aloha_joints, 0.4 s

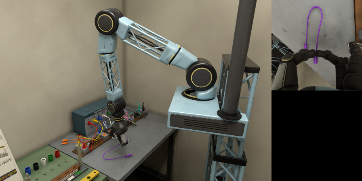R joints -5 58 -9 128 27 -3 22, 487 -74 81, -5 -16 -99, 65 -75 9, 0, tips 0 -13 158, 30 108 169, 0 7 160, -30 107 170. Torso joints 741. Base. Camera 78 1042 832, 26 -91 -32, -96 -28 1
[-0.079, 1.005, -0.154, 2.241, 0.473, -0.058, 0.381, 0.00, 0.000, -0.013, 0.158, 0.030, 0.108, 0.169, 0.000, 0.007, 0.160, -0.030, 0.107, 0.170, 0.741, 0.000, 0.000, 0.000]

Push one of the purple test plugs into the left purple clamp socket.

[0.112, 0.908, -0.122, 2.299, 0.484, -0.207, 0.557, 0.00, 0.000, -0.004, 0.152, 0.030, 0.107, 0.170, 0.000, -0.008, 0.150, -0.030, 0.107, 0.170, 0.741, 0.000, 0.000, 0.000]
